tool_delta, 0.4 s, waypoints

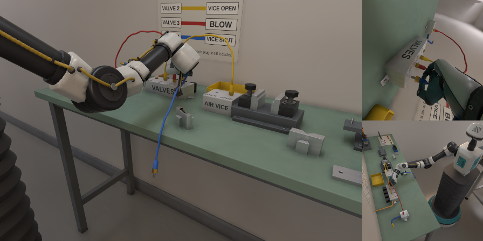R 17 231 968, 48 40 78, -85 1 52, 2, tips 18 34 106, 18 57 109, 7 45 62, -10 43 56, -22 42 51. Base. Camera 1181, 0 41 91, 100 0 0

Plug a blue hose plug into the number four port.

R500500499500500500498t503521487i505479485m500499500r500500500l500500500 B500500500
